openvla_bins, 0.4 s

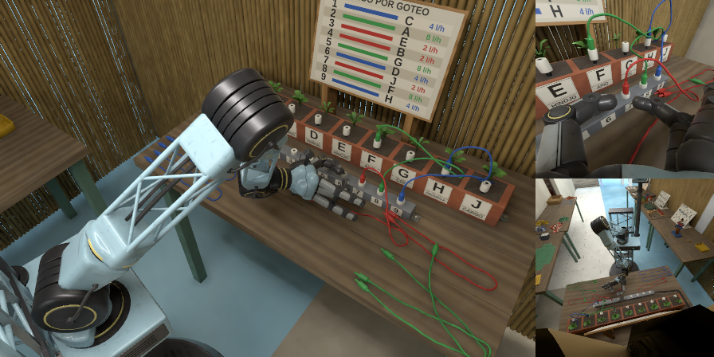R 224 -5 1193, 95 -3 30, 23 72 -66, 23, tips 0 -24 158, 30 124 157, 0 22 160, -30 125 157. Base. Camera 953, -6 -69 -72

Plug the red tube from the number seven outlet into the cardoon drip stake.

90 122 114 135 112 199 38 128 128 128 128 128 128 128 128 128 128 128 128 128 128 128
